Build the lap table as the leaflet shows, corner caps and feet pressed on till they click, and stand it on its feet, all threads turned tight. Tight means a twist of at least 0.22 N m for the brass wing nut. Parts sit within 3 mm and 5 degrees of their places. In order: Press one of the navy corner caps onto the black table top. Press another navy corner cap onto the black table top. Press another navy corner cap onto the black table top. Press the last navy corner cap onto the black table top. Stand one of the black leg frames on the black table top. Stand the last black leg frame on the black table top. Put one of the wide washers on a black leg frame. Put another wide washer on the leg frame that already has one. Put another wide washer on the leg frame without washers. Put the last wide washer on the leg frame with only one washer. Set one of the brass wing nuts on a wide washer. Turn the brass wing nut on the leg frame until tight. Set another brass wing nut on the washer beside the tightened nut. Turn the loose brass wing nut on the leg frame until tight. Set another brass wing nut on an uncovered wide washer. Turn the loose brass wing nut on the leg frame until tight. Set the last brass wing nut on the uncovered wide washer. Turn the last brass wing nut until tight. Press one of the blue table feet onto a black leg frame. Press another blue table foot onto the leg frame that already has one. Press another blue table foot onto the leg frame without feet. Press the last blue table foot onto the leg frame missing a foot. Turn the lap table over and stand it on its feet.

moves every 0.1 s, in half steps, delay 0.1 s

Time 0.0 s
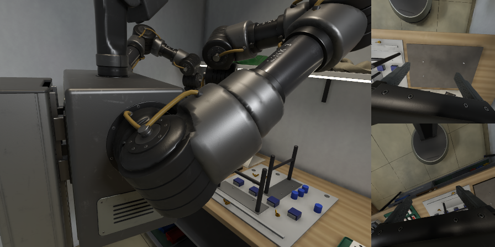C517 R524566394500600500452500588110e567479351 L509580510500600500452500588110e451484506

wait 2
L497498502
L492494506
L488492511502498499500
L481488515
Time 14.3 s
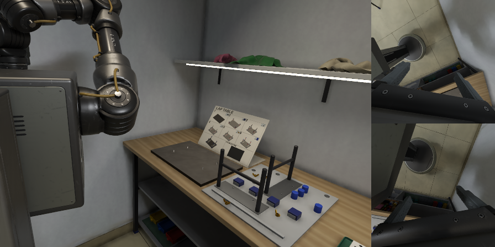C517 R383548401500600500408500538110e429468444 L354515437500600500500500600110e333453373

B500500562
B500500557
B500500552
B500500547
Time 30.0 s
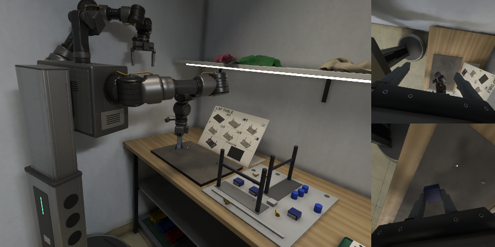C517 R495622539499600498509502600038e535527501 L439515574500600500583500556110e374452556

R392514565503440501500
R391514564503440501500
R393522557502442499500
R411526547502448499500
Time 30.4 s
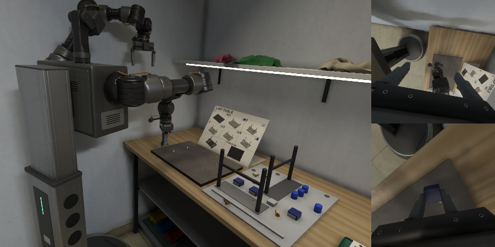C517 R473625553500600499465501594038e518530524 L439515574500600500583500556110e374453555

R434532531501456502500
R467532516501474502500
R489530505501488502500
R500520500
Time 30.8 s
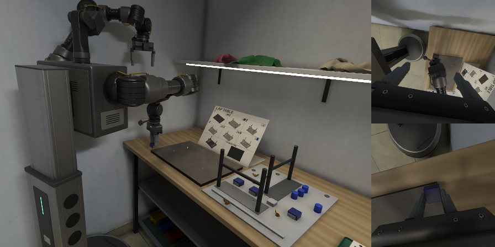C517 R458631561500600500438500578038e505535534 L438515574500600500583500556110e374453555

R500510500
R500504500
hold
hold
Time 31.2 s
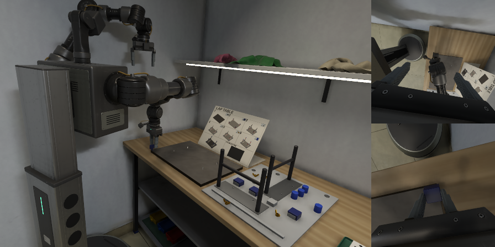C517 R458634561499600500436500577038e505537535 L439515574500600500583500556110e374453555

hold
hold
R500502500
R497506499
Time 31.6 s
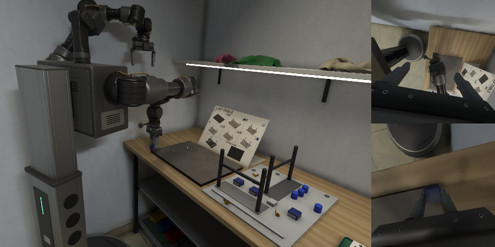C517 R458634561499600500436500577038e505537535 L439515574500600500583500556110e374453555

R497510499
R497512499
R500512500
R503510501
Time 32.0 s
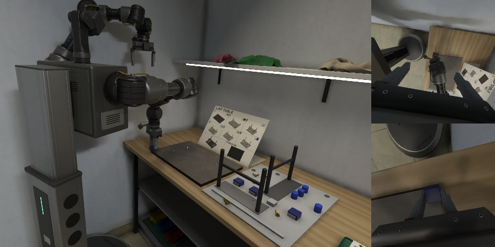C517 R458636561499600500436500577038e505539535 L438515574500600500583500556110e374453555

R504510499
R506510498
R506510498
R503510501
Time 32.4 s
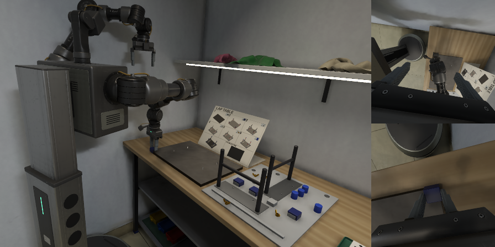C517 R459639561500600500437500577038e505540534 L439515574500600500583500556110e374453555

R500512500499500498500
R499512498
R499516498
R499520498
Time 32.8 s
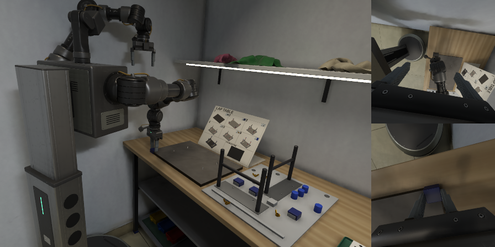C517 R459640561500600500436500577038e505541535 L438515574500600500583500556110e374453555

R499524498
R499528498500500500500
R501502502
R500502500
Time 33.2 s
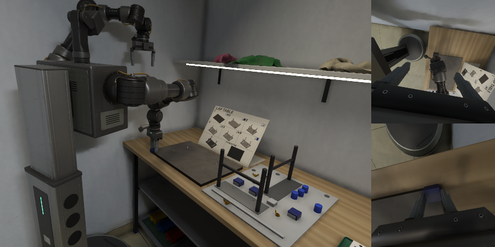C517 R459640561500600500436500577038e505541535 L438515573500600500583500556110e374453556

hold
hold
hold
hold
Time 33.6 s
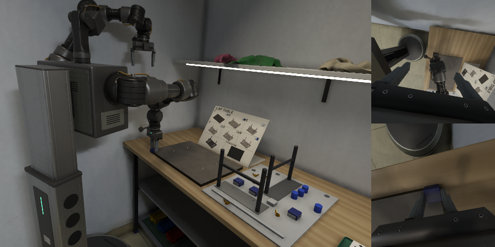C517 R459640561500600500436500577038e505541535 L439515574500600500583500556110e374453555

R499500498500500500515
R497496499
R497482499
R502464499500502500500
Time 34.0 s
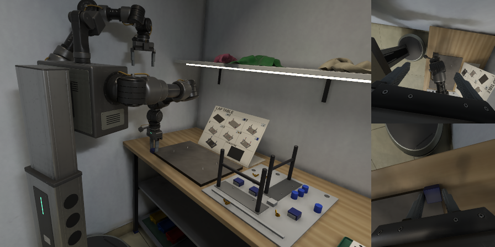C517 R459640561500600500436500577051e505541535 L439516574500600500583500556110e374453555

R515456487498512501500
R536458470499524503500
R564464448498538504500
R587470430498548504500
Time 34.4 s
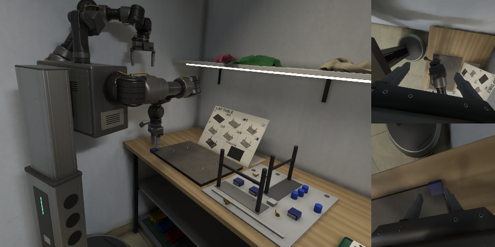C517 R462632558500600500443500582053e509536532 L438515574500600500583500556110e374453555

R600474423498552504500
R605478420498552504500
R605480423497552502500
R608478425497556502500e576482372
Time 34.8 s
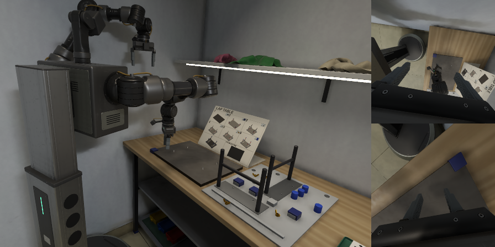C517 R481626543496600500476499597053e529532511 L439515574500600500583500556110e374453555

R608478428498560504500e566478364
R610478426498560504503
R608476425498562504500
R605474427498562504500
